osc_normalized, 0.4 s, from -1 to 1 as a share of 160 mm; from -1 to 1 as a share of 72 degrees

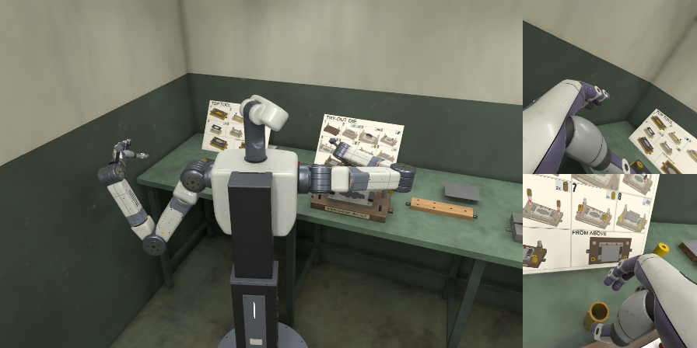R 568 -404 96, 30 11 -95, 53 -84 7, 54, tips 15 12 124, 24 81 125, 7 82 126, -10 40 66, -21 39 60. L 268 519 355, 84 -49 -23, -54 -79 -28, 96, tips 15 12 123, 21 -106 124, 4 -106 125, -13 -107 122, -28 -104 102. Base. Camera -1170 -144 1075, 86 9 -50, 9 -100 -3

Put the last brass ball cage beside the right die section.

[0.001, 0.008, -0.109, 0.000, 0.000, 0.000, 0.09, 0.003, 0.039, -0.003, 0.000, -0.026, 0.000, 0.000, -0.026, -0.003, 0.000, 0.000, 0.000, 0.000, 0.000, 0.000, 0.000, 0.000, 0.000, 0.000, 0.000, 0.000, -1.00, 0.000, 0.000, 0.000, 0.000, 0.000, 0.000, 0.000, 0.000, 0.000, 0.000, 0.000, 0.000, 0.000, 0.000, 0.000, 0.000, 0.000, 0.000]
